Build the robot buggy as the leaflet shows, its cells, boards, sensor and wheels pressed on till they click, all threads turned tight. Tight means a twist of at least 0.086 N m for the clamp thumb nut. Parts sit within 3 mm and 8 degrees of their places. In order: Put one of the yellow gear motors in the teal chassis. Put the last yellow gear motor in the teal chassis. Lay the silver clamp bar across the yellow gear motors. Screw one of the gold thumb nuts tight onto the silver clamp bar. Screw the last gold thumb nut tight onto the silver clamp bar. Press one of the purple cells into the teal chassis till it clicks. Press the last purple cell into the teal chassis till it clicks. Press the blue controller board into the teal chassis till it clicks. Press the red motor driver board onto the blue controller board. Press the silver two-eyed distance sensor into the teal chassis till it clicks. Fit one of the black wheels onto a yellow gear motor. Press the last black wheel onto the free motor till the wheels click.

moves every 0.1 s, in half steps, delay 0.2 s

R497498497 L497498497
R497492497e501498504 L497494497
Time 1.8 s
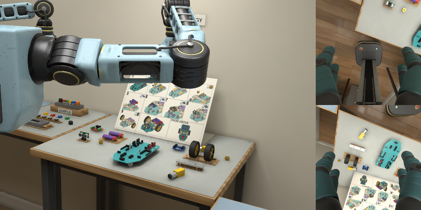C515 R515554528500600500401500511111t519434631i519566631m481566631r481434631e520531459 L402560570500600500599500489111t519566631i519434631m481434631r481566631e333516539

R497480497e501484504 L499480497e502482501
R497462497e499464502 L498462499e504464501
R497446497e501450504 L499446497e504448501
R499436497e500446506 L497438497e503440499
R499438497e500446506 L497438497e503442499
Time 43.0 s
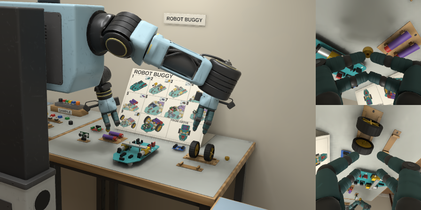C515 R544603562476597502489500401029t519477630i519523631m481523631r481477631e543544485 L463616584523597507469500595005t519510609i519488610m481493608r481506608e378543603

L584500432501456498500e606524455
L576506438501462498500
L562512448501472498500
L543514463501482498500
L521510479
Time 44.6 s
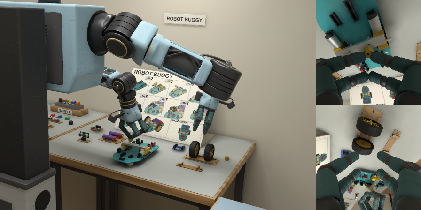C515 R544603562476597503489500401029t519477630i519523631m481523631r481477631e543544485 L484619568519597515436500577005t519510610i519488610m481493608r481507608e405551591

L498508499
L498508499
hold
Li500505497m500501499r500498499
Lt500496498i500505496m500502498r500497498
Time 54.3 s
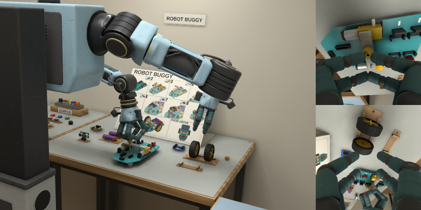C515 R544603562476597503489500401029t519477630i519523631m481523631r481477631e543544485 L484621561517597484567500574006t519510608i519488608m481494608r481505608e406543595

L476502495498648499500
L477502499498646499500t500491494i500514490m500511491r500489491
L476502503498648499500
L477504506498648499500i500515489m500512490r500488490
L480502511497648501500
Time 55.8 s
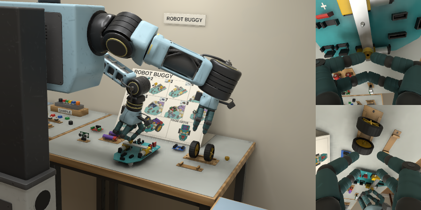C515 R544603562476597502489500401029t519477630i519523631m481523631r481477631e543544485 L476621568483597516432500427005t519510608i519488608m481495607r481504607e422535586

L513502504501628503500t500487489i500520481m500517483r500483483e485496516
L510502501502602501500e485500514
L506502500502566501500t500486488i500521480m500517482r500483482
hold
Li500522479m500518481r500482481
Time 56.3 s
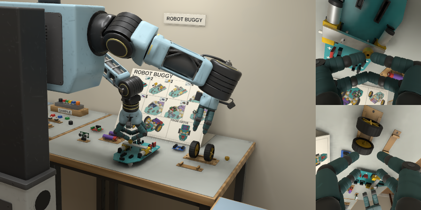C515 R544603562476597503489500401029t519477630i519523631m481523631r481477631e543544485 L480621570502597524400500508005t519510608i519488608m481495607r481504607e420531588

hold
Lt500485487i500522478m500519480r500481480
hold
Lt500492494i500513490m500511491r500489491
L496498499t500501500i500501500m500499500r500501500
Lt500502500i500498500m500498500r500502500
Lt500505500i500495500m500496499r500504499
L496496499500486500500t500504500m500497499r500503499
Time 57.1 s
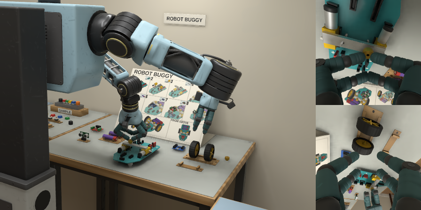C515 R544603562476597503489500401029t519477630i519523631m481523631r481477631e543544485 L481621569504597524402500517006t519510608i519488608m481494608r481505608e419531589

L492494500500462500500i500497500m500494500r500507500
L486494498500426500500i500500501m500495501r500507501
L483494495500392500500t500500501
L480496492501370498500m500497501r500503501
L481496488502358501500t500500501
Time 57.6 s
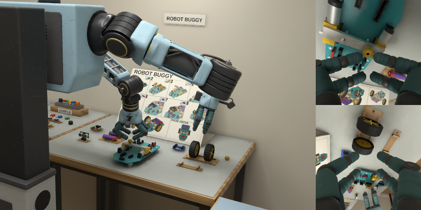C515 R544603562476597503489500401029t519477630i519523631m481523631r481477631e543544485 L480620570499597524400499499014t519515608i519484608m481488608r481512608e420532588

L482498484502354501500
L485498481500352500500
L488498479500352500500
L493500477500352500500
L497500476502352501500
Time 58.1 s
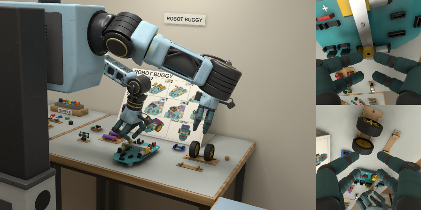C515 R544603562476597503489500401029t519477630i519523631m481523631r481477631e543544485 L476620567479597513446500416014t519515609i519485609m481485609r481514609e421537585

L501500477502352501500
L506500479502352501500
L510498482500352500500
L515498486500352500500
L516498488500352500500
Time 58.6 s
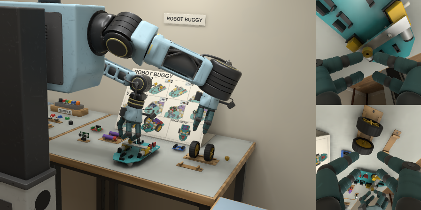C515 R544603562476597503489500401029t519477630i519523631m481523631r481477631e543544485 L476620562478597489547501412013t519515609i519485609m481485609r481514609e417542587

L519498493500352500500
L520500498500352500500e457522518
L520500504501350498500
L519500508501350498500
L515498511499352497500
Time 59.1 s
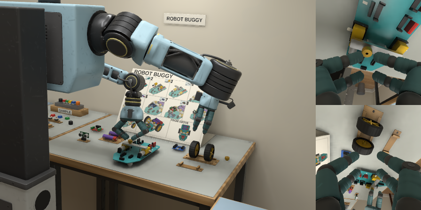C515 R544603562476597503489500401029t519477630i519523631m481523631r481477631e543544485 L480620559499597476600501499013t519515609i519485609m481485609r481514609e409545591

L512498514498352499500
L509498518498352499500
L505498518500350500500
L502500521501350498500
L496502520501350498500
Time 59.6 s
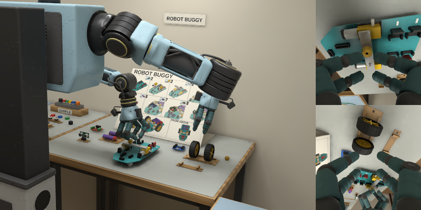C515 R544603562476597502489500401029t519477630i519523631m481523631r481477631e543544485 L484620562520597488550500587013t519515609i519485609m481485609r481514609e403549593

L492504519501362498500
L491504514501384498500
L491504510501416498500
L494502505500452500500
L495500503500478500500
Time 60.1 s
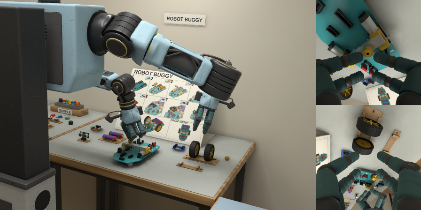C515 R544603562476597502489500401029t519477630i519523631m481523631r481477631e543544485 L484620567521597511453500588013t519515609i519485609m481485609r481514609e402556589

hold
hold
hold
L499498497502504501500t500495500i500505500m500504501r500495501
L499498497502506501500
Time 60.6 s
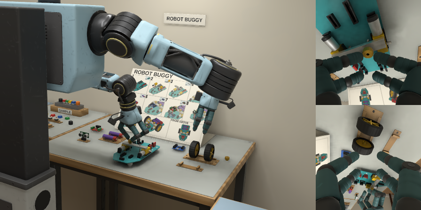C515 R544603562476597502489500401029t519477630i519523631m481523631r481477631e543544485 L484621568518597515435500576013t519515609i519485609m481485609r481514609e403558587

L499500497500508500500t500495500i500505500m500505500r500495500
L498500499500508500500t500495500i500505500m500505500r500495500
L499500497500510500500t500499500i500503500m500505500r500495500
L499502497500514500500t500500499i500501499m500505500r500495500
L501504496500532500500t500498498i500502498m500500499r500499499
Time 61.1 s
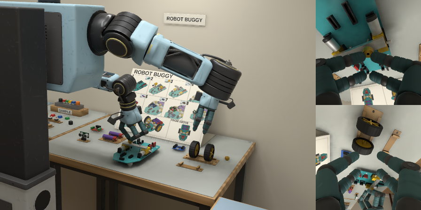C515 R544603562476597503489500401029t519477630i519523631m481523631r481477631e543544485 L484620568518597515439499579006t519510610i519488610m481491609r481508609e403557588

L502504492500558500500t500490493i500513490m500510491r500490491
L502504486500592500500t500484487i500521480m500518480r500482480
L501506482498620499500t500481481i500526471m500523473r500478472
L500506479498636499500i500526470m500521475r500479474
L496504478499644497500m500520477r500480476
